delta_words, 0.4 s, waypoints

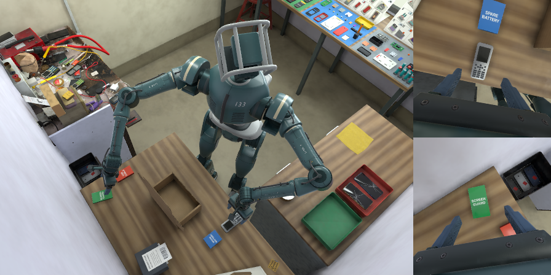R -475 1399 569, -39 91 -15, -33 1 94, 89. L 168 1396 420, -10 99 -8, -63 0 78, 82. Base. Camera 1503, 2 86 52, 100 -2 0

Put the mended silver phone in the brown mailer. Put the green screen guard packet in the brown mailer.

R left 5 down 43 near 11 cw 1 close 9 L left 5 down 48 near 8 cw 1 close 8 B500500500
